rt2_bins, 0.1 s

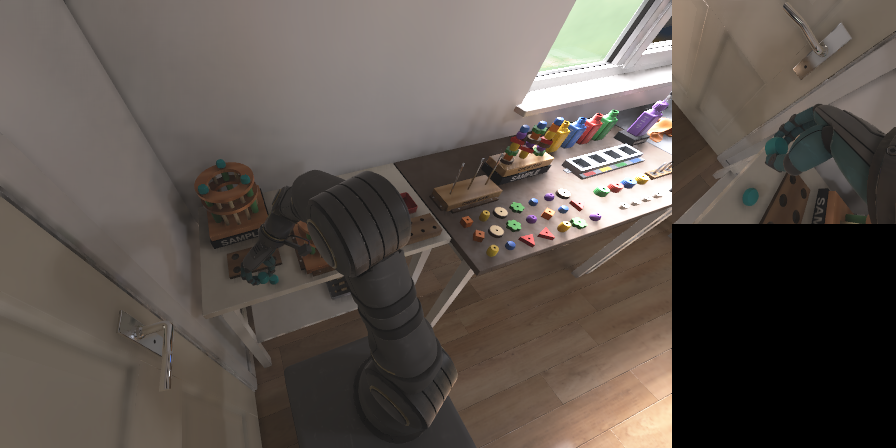R 388 188 145, 0 1 -100, -17 98 1, 21, tips 13 21 104, 20 55 105, 5 54 105. Base. Camera 12 133 743, 61 -22 -76, -34 -94 0

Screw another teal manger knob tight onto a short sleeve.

0 135 110 132 128 128 128 236 128 128 128 128 128 128 128 128 128 128 128 128
